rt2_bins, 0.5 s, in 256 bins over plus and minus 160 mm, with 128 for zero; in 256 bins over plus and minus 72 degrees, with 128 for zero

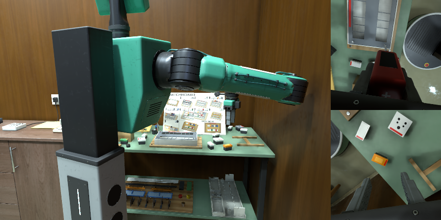R 589 -295 157, -1 0 -100, 99 -14 -1, 52. L 471 91 247, -1 0 -100, -96 -30 1, 42. Base. Camera -608 -531 459, 87 46 -20, 46 -89 -2

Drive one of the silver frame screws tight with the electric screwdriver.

0 128 128 128 128 128 128 134 128 131 121 128 128 128 197 128 128 128
